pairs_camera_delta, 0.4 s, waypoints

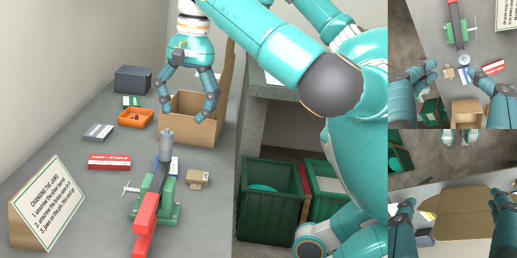R 178 -252 1280, -10 93 35, -23 32 -92, 126, tips 0 -75 146, 12 74 147, -12 74 147. L -18 -37 884, -11 93 35, -93 -22 28, 53, tips 0 36 146, 12 -34 147, -12 -34 146. Base. Camera 480, 10 -93 -35

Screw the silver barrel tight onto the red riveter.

R: position x=+0 y=+0 z=+0 | L: position x=+21 y=-11 z=-7 rotation rx=+0.0 ry=+0.1 rz=-0.2 grip=+6 thumb thumb_x=+0 thumb_y=+3 thumb_z=+0 index index_x=+0 index_y=-4 index_z=+0 middle middle_x=+0 middle_y=-4 middle_z=+0 | base forward=+0 left=+0 turn_left=+0.0
